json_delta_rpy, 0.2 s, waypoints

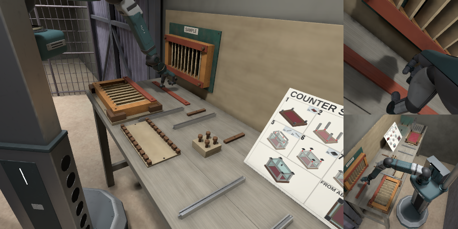R 528 -467 22, 11 2 -99, 60 -80 5, 29, tips 16 16 107, 16 78 107, 6 43 74. Base. Camera -636 -565 482, 87 5 -49, 8 -100 3

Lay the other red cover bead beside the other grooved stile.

{"arm": {"position": {"x": 0.1, "y": -0.1, "z": -0.6}, "rotation": {"roll": 0.0, "pitch": -0.2, "yaw": 0.1}, "grip": 0.31, "thumb": {"thumb_x": 0.0, "thumb_y": -0.1, "thumb_z": -0.1}, "index": {"index_x": 0.0, "index_y": 0.0, "index_z": -0.1}, "middle": {"middle_x": 0.0, "middle_y": 0.1, "middle_z": -0.6}}, "base": {"forward": -0.1, "left": 0.0, "turn_left": 0.0}}
